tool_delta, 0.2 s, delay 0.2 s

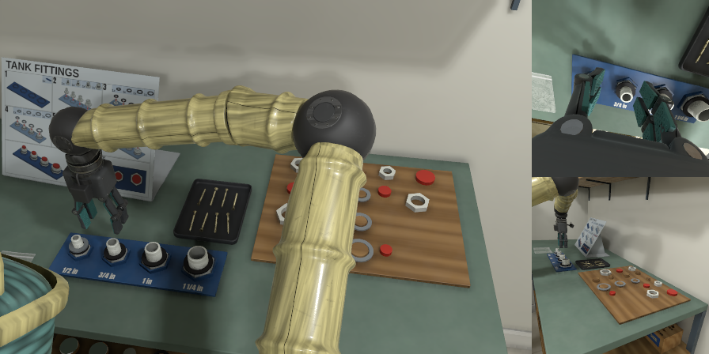R -351 770 723, 0 100 0, 98 1 -21, 60. Base. Camera 869, -1 67 74, 100 1 0

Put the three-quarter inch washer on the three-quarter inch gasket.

R544591498499500511500 B500500500
